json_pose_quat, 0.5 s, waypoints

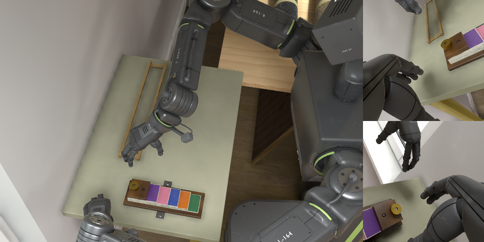R 513 44 150, 0 1 -100, 93 37 1, 70, tips 12 -2 105, 20 80 106, 5 80 105, -8 34 55, -18 33 49. L 598 197 88, 0 -7 -100, -20 98 -7, 81, tips 13 10 103, 18 -89 104, 3 -90 105, -11 -90 102, -24 -88 86. Base. Camera 414 655 1117, 1 -60 -80, -100 -3 1
{"right": {"position": [0.513, 0.044, 0.150], "rotation": [0.001, -0.561, -0.828, -0.004], "gripper": 0.070, "thumb": [0.012, -0.002, 0.105], "index": [0.020, 0.080, 0.106], "middle": [0.005, 0.080, 0.105], "ring": [-0.008, 0.034, 0.055], "little": [-0.018, 0.033, 0.049]}, "left": {"position": [0.598, 0.197, 0.088], "rotation": [0.001, 0.100, -0.994, 0.036], "gripper": 0.081, "thumb": [0.013, 0.010, 0.103], "index": [0.018, -0.089, 0.104], "middle": [0.003, -0.090, 0.105], "ring": [-0.011, -0.090, 0.102], "little": [-0.024, -0.088, 0.086]}, "base": [0.000, 0.000, 0.000]}

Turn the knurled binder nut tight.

{"right": {"position": [0.509, 0.042, 0.155], "rotation": [0.002, -0.561, -0.828, -0.001], "ring": [-0.008, 0.034, 0.054]}}
